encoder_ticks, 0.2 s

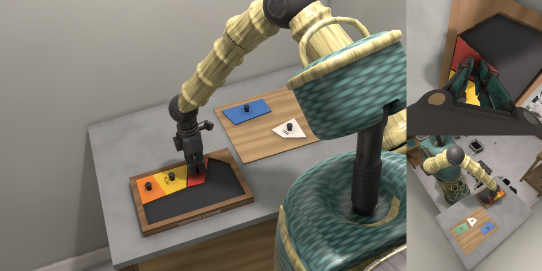R joints 134 -11 28 97 -20 -39 138, 704 114 51, 0 0 -100, -100 8 0, 15. Torso joints 562. Camera -425 404 1129, 74 -22 -64, -39 -91 -14
3567,1919,2366,3150,1815,1604,3622,15,562

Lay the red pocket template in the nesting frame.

3567,1919,2365,3150,1815,1605,3622,32,562
